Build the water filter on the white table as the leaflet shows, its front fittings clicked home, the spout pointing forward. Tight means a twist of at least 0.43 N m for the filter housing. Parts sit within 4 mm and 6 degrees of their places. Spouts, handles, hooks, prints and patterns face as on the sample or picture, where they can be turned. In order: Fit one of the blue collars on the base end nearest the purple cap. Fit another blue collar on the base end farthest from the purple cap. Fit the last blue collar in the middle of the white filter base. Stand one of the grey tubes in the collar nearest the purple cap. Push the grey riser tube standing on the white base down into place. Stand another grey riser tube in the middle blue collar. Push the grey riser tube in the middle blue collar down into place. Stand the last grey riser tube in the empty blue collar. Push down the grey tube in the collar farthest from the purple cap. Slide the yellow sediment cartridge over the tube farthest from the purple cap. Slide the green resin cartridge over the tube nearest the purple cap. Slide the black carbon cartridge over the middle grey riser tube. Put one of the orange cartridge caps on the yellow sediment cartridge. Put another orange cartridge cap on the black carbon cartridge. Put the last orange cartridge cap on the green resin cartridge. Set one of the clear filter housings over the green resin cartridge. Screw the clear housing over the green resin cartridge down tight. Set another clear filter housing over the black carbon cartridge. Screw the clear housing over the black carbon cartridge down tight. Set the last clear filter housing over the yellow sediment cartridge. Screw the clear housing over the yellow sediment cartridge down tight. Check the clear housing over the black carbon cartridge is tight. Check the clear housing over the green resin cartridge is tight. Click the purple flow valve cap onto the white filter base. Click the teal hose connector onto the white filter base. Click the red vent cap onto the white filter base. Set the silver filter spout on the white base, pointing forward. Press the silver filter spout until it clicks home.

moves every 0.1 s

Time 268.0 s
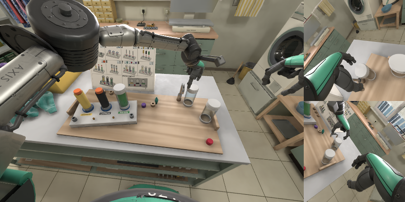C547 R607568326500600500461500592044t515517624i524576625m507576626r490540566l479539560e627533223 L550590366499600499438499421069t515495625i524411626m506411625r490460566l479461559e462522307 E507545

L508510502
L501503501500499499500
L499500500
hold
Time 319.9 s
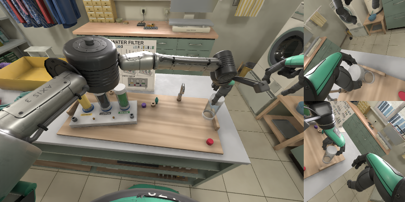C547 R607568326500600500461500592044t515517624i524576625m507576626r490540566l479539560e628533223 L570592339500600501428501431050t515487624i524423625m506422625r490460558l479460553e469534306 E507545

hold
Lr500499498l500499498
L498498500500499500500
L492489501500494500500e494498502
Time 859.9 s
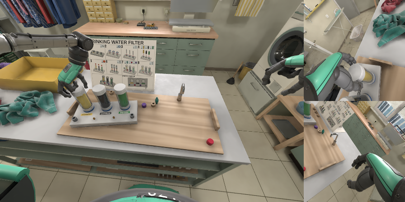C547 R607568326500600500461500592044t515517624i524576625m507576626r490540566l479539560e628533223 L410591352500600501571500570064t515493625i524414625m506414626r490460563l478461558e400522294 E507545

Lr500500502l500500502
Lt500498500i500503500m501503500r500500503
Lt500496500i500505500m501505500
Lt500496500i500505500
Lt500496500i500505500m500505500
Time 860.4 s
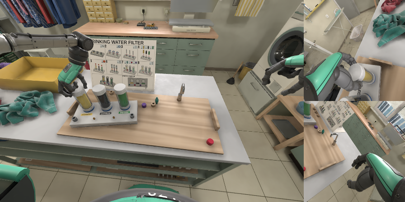C547 R607568326500600500461500592044t515517624i524576625m507576626r490540566l479539560e628533223 L410591352500600501571500570055t515489625i524419625m507419626r490460566l478461560e400522294 E507545

Lt500496500i500505500m500505500
Lt500496500i500505500m500505500
Li500502500m500502499r500500499
Lt501487498i499505499m500505498r500500498l501500498
Lt501479497i499509499m499509498r500500497
Lt501478497i499510499m499510498r500500497l501499497
Lt501477496i499512498m500512497r500500497
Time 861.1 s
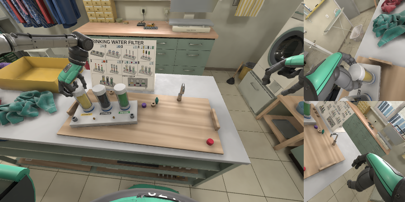C547 R607568326500600500461500592044t515517624i524576625m507576626r490540566l479539560e628533223 L410591352500600501571500570051t515487624i524421625m506421625r490460564l479461557e400522294 E507545

Li499513498r500500497l501500498
Lr500500497l500500498
Lr500500497l500500498
hold
Lt501483498i499509499m500509498l500500499
Lt500494500i500503500m500503500r500500501
Lt500501500i500499500m500499500l500500501
Lt500501500i500499500m500499500
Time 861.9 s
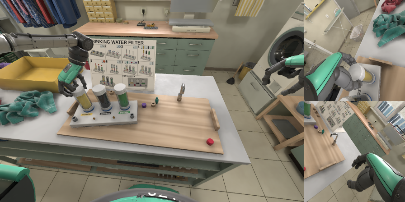C547 R607568326500600500461500592044t515517624i524576625m507576626r490540566l479539560e628533223 L410591352500600501571500570053t515488625i524420625m506420625r491460560l479460554e400522294 E507545

Lt500501500i500498500m500498500
Lt500502500i500498500m500498500
Lt500505500i500494500m500494500r500500501l500500501
Lm500495500r500500502l500500502
Lt500502500i499496500r499499504
Ll500500502
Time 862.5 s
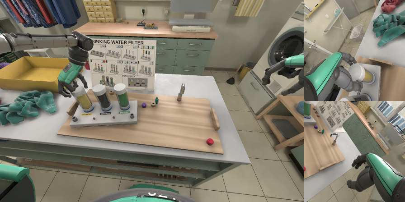C547 R607568326500600500461500592044t515517624i524576625m507576626r490540566l479539560e628533223 L410591352500600501571500570064t515493625i524414625m506414625r490460563l478460556e400522294 E507545

Lr500500502l500500502
Lr500500502
Lt500498500i500503500m500503500l501501502
Lt500496500i500505500m500505500
Lt500496500m500505500
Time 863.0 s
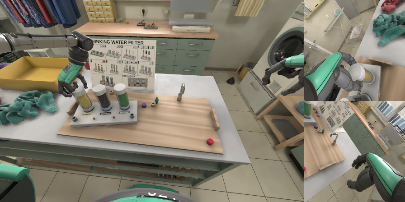C547 R607568326500600500461500592044t515517624i524576625m507576626r490540566l479539560e628533223 L410591352500600501571500570058t515490625i524417625m506417625r490460566l479461559e400522294 E507545

Lt500496500i500505500m500505500
Lt500496500i500505500m500505500
Lt500496500i500505500m500505500
Li500501500m500502500
Lt501488499i500505500m500505499r500500498l500499498
Lt501479497i499508499m500509498r500500497l500500497
Lt501478496i499510498m500510497l501500497
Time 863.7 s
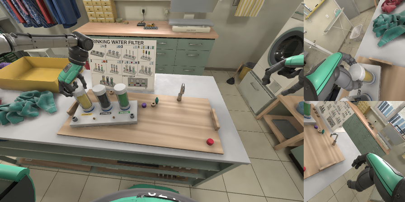C547 R607568326500600500461500592044t515517624i524576625m507576626r490540566l479539560e628533223 L410591352500600501571500570052t515487625i524421626m506421626r490460564l479461558e400522294 E507545

Lt501477496i499512498m500512497r500500497l501500498
Li499513498m500513497r500500497l501499498
Ll500500498
Lr500500497l500500498
hold
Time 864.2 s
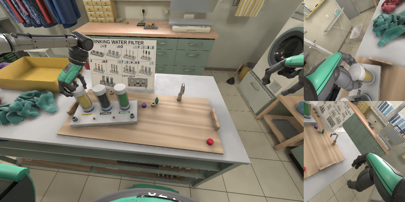C547 R607568326500600500461500592044t515517624i524576625m507576626r490540566l479539560e628533223 L410591352500600501571500570050t515487624i524422625m506421625r490460560l479460554e400522294 E507545

Lt501483498i499509499m500509498l500500499
Lt500494500i500503500m500503500r500500501
Lt500501500i500499500m500499500l500500501
Lt500501500i500499500m500499500
Lt500501500i500498500m500498500
Lt500502500i500498500m500498500
Lt500505500i500494500m500494500r500500501l501500501
Lr500500502l500500502
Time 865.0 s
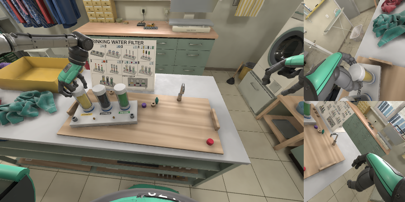C547 R607568326500600500461500592044t515517624i524576625m507576626r490540566l479539560e628533223 L410591352500600501571500570061t515492625i524416625m506416626r490460561l479460555e400522294 E507545

Lt500502500l501501503
Li499499500r500500502
Lr500500502l500500502
Lr500500502l500500502
Lt500498500i500503500m500503500r500500503
Lt500496500i500505500m500505500
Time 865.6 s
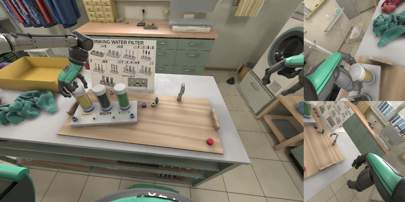C547 R607568326500600500461500592044t515517624i524576625m507576626r490540566l479539560e628533223 L410591352500600501571500570062t515492625i524415625m506415626r490460566l479461559e400522294 E507545

Lt500496500m500505500
Lt500496500i500505500m500505500
Lt500496500i500505500m500506500
Lt500496500i500505500
Li500501500m500502499
Lt500488499i500505499m500505498r500500498l500499498
Lt501479497i499508499m500509497r500500497l501500497
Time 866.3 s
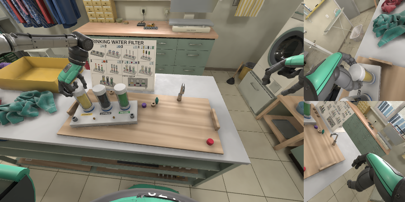C547 R607568326500600500461500592044t515517624i524576625m507576626r490540566l479539560e628533223 L410591352500600501571500570053t515488625i524421625m506421625r490460566l479461559e400522294 E507545

Lt501478497i499510499m500510498
Lt501477496i499512498m500512497r500500497l501499497
Lr500500497l500500498
Ll500500498
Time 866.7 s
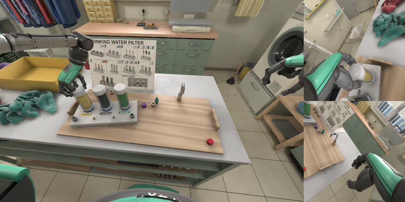C547 R607568326500600500461500592044t515517624i524576625m507576626r490540566l479539560e628533223 L410591352500600501571500570050t515487624i524422625m506421625r491460561l479461555e400522294 E507545

Lr500500497l500500498
hold
Lt501483497i499509499m500509498
Lt500494500i500503500m500503500r500500501
Lt500501500i500499500m500499500l500500501
Lt500501500i500499500
Lt500501500i500498500m500498500r500500501
Lt500502500i500498500m500498500
Lt500505500i500494500m500494500r500500501l500500501
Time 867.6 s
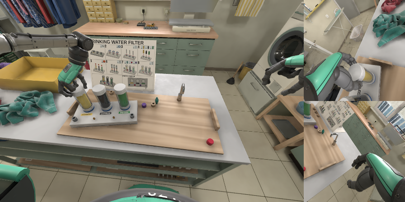C547 R607568326500600500461500592044t515517624i524576625m507576626r490540566l479539560e628533223 L410591352500600501571500570057t515490625i524419625m506418625r491460561l479460554e400522294 E507545

Lt500504500r500500502l500501502
Lt500502500l500501504
Li499499500m500499500r500500502
Lr499500502
Ll500500502
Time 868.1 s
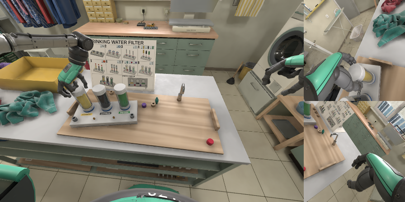C547 R607568326500600500461500592044t515517624i524576625m507576626r490540566l479539560e628533223 L410591352500600501571500570064t515493624i524414625m506414625r490461564l479461558e400522294 E507545

Lt500497500i500503500m500503500r499499503
Lt500495500i500505500m500505500r500499502
Li500505500m500505500
Lt500496500i500505500m500505500
Lt500496500i500505500m500505500
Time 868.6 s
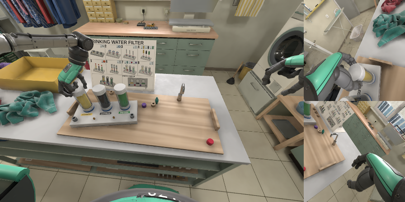C547 R607568326500600500461500592044t515517624i524576625m507576626r490540566l479539560e628533223 L410591352500600501571500570053t515489625i524420625m506420626r490460566l478461560e400522294 E507545

Lt500501500i500505500m500505500
Lt500496500i500502500m500502500
Lt501487499i500505500m500505499r500500497l501499498
Lt501477497i499508499m500508498
Lt501477496i499509498m500509497r500500497l501499497
Lt501477496i499512498m500512497r500500497l501500497
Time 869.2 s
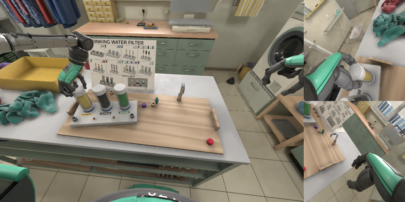C547 R607568326500600500461500592044t515517624i524576625m507576626r490540566l479539560e627533223 L410591352500600501571500570051t515486624i524421625m506421625r490460563l479460557e400522294 E507545

Lr500500497
Lr500500497l500500498
Lr500500497l500500498
hold
Lt501483497i499509499m500509498
Lt500494500i500503500m500503500r500500501
Lt500501500i500499500m500499500l500500501
Lt500501500i500499500
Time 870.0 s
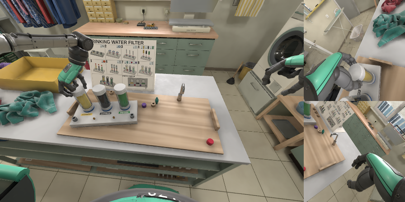C547 R607568326500600500461500592044t515517624i524576625m507576626r490540566l479539560e628533223 L410591352500600501571500570054t515489624i524420625m506420625r490460560l479460554e400522294 E507545

Lt500501500i500498500m500498500
Lt500502500i500497500m500498500
Lt500505500i500494500m500494500r500500501l500500501
Lt500504500r500500502l500500502
hold
Li499499500m500499500r500500502l500500502
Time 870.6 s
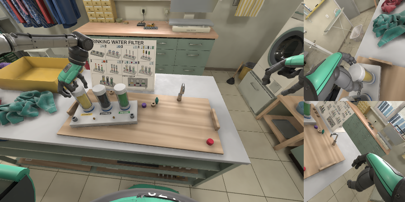C547 R607568326500600500461500592044t515517624i524576625m507576626r490540566l479539560e628533223 L410591352500600501571500570065t515493625i524414625m506414625r490460563l478461557e400522294 E507545

Lr500500502
Lr500500502l500500502
Lt500497500i500503500m500503500r500500503l501500503
Lt500495500i500505500m500505500
Li500505500m500505500
Lt500496500i500505500m500505500
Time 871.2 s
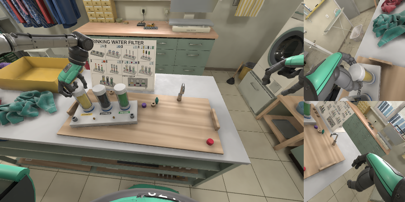C547 R607568326500600500461500592044t515517624i524576625m507576626r490540566l479539560e628533223 L410591352500600501571500570057t515490625i523418625m506418625r490460566l479461560e400522294 E507545

Lt500496500i500505500m500505500
Lt500496500i500505500m500505500
Li500502500m500502500
Lt501488499i500505500m500505499r500499498l500500498
Lt501479497i499508499m500509497r500500497
Lt501478496i499510498m500510497l501500497
